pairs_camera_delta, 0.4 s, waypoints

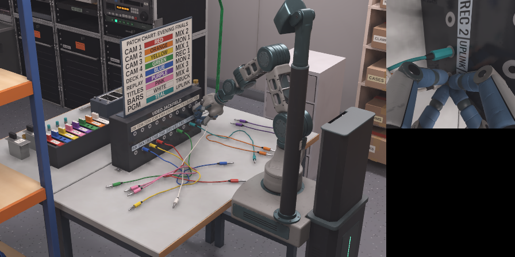R 27 -50 2606, -54 47 69, 3 -81 58, 9, tips 0 -18 155, 9 0 153, 0 9 153, -14 0 155. Base. Camera 2016, 0 -90 -43

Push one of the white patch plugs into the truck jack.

position x=-3 y=-1 z=+0 rotation rx=+0.5 ry=-0.3 rz=+0.2 grip=-9 thumb thumb_x=+0 thumb_y=+4 thumb_z=-1 index index_x=+0 index_y=+0 index_z=-1 middle middle_x=+0 middle_y=+0 middle_z=-1 ring ring_x=+4 ring_y=+0 ring_z=-4 | base forward=+0 left=+0 turn_left=+0.0
